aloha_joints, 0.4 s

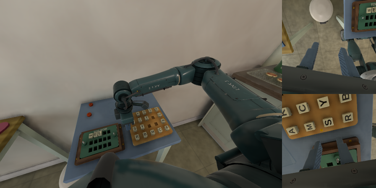R joints 90 23 -99 111 -93 81 -2, 372 -35 81, 0 0 -100, -100 -1 0, 32. L joints 116 76 -87 119 -71 111 -152, 341 335 283, 0 0 -100, -32 -95 -1, 44. Torso joints 382. Base. Camera 110 -25 498, 72 -22 -65, -29 -96 0
[2.019, 1.320, -1.526, 2.071, -1.234, 1.932, -2.655, 0.40, 1.578, 0.400, -1.735, 1.933, -1.618, 1.413, -0.040, 0.29, 0.382, 0.000, 0.000, 0.000]

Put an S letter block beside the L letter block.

[2.019, 1.320, -1.526, 2.072, -1.234, 1.932, -2.655, 0.40, 1.546, 0.499, -1.779, 1.998, -1.674, 1.386, -0.074, 0.29, 0.382, 0.000, 0.000, 0.000]
